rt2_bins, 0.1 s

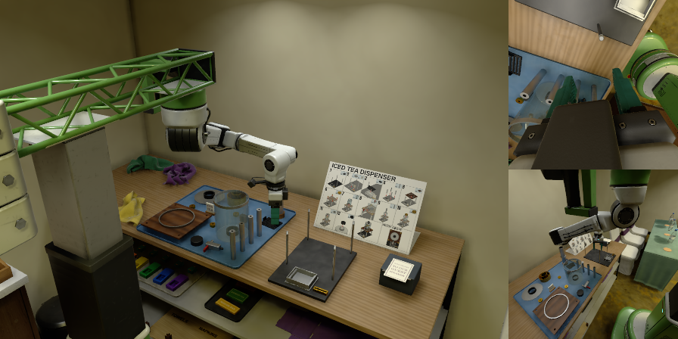R 567 -191 218, 1 2 -100, -87 -49 -2, 57. Base. Camera -685 -869 1073, 77 47 -42, 51 -86 -2

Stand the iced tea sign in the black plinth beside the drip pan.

0 135 146 128 128 128 136 101 128 128 128
